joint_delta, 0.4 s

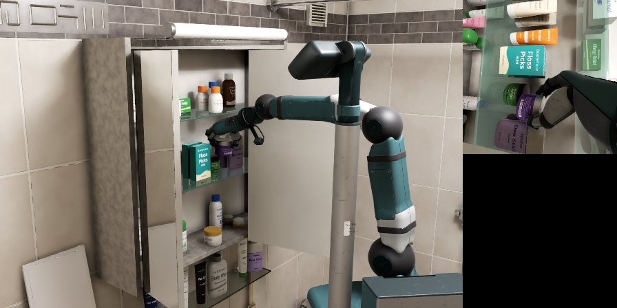R joints -43 2 91 25 -52, 505 396 325, 71 2 -70, 12 98 16, 51, tips 15 14 125, 21 77 125, 4 81 126. Torso joints 911. Camera -1052 516 623, 97 -9 -21, -9 -100 0

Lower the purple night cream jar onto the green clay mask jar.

R496549451498496485t500511499i500496500m500493499
